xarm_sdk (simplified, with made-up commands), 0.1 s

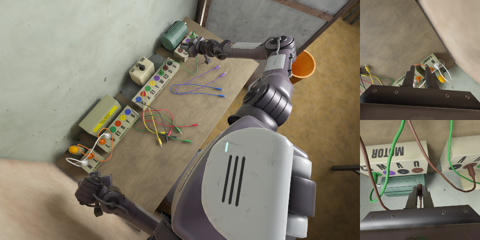R 529 -533 933, 79 1 -61, -1 100 1, 11. L 387 248 1050, 21 0 -98, 68 71 15, 24. Base. Camera 173 60 1939, 11 -23 -97, -80 -59 5
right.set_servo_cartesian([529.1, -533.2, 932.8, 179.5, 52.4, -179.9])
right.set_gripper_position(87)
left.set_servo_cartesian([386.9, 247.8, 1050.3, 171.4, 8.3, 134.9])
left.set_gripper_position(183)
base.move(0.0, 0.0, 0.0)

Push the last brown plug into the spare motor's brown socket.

right.set_servo_cartesian([536.4, -533.9, 918.5, 180.0, 52.7, -179.6])
right.set_gripper_position(0)
left.set_servo_cartesian([386.5, 248.2, 1050.4, 171.4, 8.3, 134.9])
base.move(0.0, -0.2, 0.0)
